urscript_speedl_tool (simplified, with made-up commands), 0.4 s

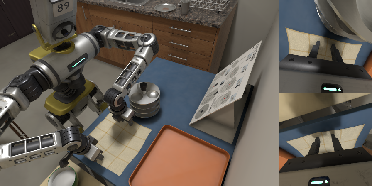R -228 714 370, 15 96 22, -82 0 57, 38. L -110 714 536, 12 98 17, 82 0 -57, 38. Base. Camera 1569, -5 70 71, 100 7 0

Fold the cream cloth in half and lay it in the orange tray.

right: speedl(in_tool([-0.006, 0.000, 0.000, -0.01, 0.00, 0.00]), a=5)
right: rq_move(205)
left: speedl(in_tool([-0.005, 0.000, -0.001, 0.00, -0.01, 0.00]), a=5)
left: rq_move(212)
set_base([0.000, 0.000, 0.000])
